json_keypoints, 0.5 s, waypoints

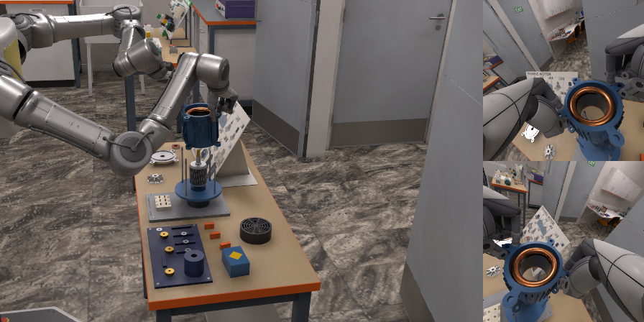R 706 -9 338, -18 17 -97, 71 71 0, 0, tips 17 42 132, 18 56 134, 7 48 68, -11 47 60. L 618 79 338, 17 -17 -97, -71 -71 0, 0, tips 17 -42 132, 18 -56 134, 7 -49 68, -11 -46 60. Base. Camera 412 -1609 963, 21 88 -43, 98 -22 4
{"right": {"points": [726.9, -29.4, 454.5, 698.9, -16.2, 338.2, 713.0, -2.0, 338.1], "thumb": [17.3, 41.9, 132.4], "index": [18.0, 56.1, 134.0], "middle": [7.1, 48.5, 67.6], "ring": [-11.2, 47.1, 59.9]}, "left": {"points": [597.0, 99.2, 454.6, 610.6, 71.5, 338.2, 624.7, 85.7, 338.2], "thumb": [17.4, -42.2, 132.1], "index": [18.0, -56.5, 133.8], "middle": [6.7, -48.8, 68.0], "ring": [-10.7, -46.2, 60.0]}, "base": [0.0, 0.0, 0.000]}

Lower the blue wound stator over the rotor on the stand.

{"right": {"points": [724.1, -27.9, 443.7, 695.7, -14.7, 327.4, 710.2, -0.2, 327.3], "thumb": [18.3, 61.2, 124.3], "index": [22.1, 36.4, 124.4], "middle": [7.1, 47.9, 67.9], "ring": [-11.2, 46.5, 60.3]}, "left": {"points": [592.9, 102.2, 444.2, 606.7, 74.6, 327.8, 620.8, 88.8, 327.8], "thumb": [17.4, -60.3, 124.1], "index": [22.0, -37.0, 124.8], "middle": [6.7, -48.9, 68.0], "ring": [-10.7, -46.0, 60.2]}, "base": [0.1, 0.0, 0.000]}
